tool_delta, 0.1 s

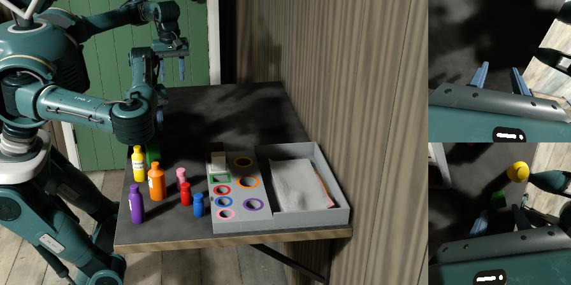R -205 664 1246, 0 100 0, -92 0 -39, 52. L -151 603 1475, 0 100 0, -99 0 -15, 49. Base. Camera 1608, -2 50 87, 100 3 0

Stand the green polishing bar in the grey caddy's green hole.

R501499521500500500500 L500500500
